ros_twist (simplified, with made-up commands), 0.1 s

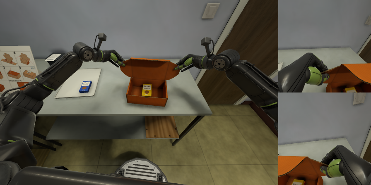R 607 -157 1014, 12 70 -71, 99 -17 0, 1, tips 15 38 125, 21 53 126, 4 54 126, -13 54 122, -28 52 110. L 613 154 1013, 10 -70 -71, -99 -14 0, 0, tips 15 -38 125, 21 -52 126, 4 -53 126, -13 -52 123, -28 -53 109. Base. Head 6 49. Camera 102 8 1348, 66 7 -75, 10 -99 0

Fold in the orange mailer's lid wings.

right_twist: {linear: {x: -0.045, y: 0.015, z: 0.002}, angular: {x: -0.01, y: 0.00, z: -0.98}}
right_gripper: {position: 0.000}
right_thumb: {thumb_x: 0.017, thumb_y: 0.105, thumb_z: -0.068}
right_index: {index_x: -0.004, index_y: -0.053, index_z: -0.029}
right_middle: {middle_x: 0.001, middle_y: -0.029, middle_z: -0.017}
right_ring: {ring_x: 0.004, ring_y: -0.016, ring_z: -0.009}
right_little: {little_x: 0.000, little_y: 0.000, little_z: 0.000}
left_twist: {linear: {x: -0.049, y: -0.014, z: 0.002}, angular: {x: 0.01, y: 0.04, z: 1.00}}
left_gripper: {position: 0.001}
left_thumb: {thumb_x: 0.010, thumb_y: -0.046, thumb_z: -0.031}
left_index: {index_x: 0.000, index_y: 0.024, index_z: -0.016}
left_middle: {middle_x: 0.005, middle_y: 0.016, middle_z: -0.006}
left_ring: {ring_x: -0.001, ring_y: 0.017, ring_z: -0.002}
left_little: {little_x: 0.000, little_y: 0.000, little_z: 0.000}
cmd_vel: {linear: {x: 0.000, y: 0.000}, angular: {z: 0.00}}
head: {pan: 0.00, tilt: 0.00}
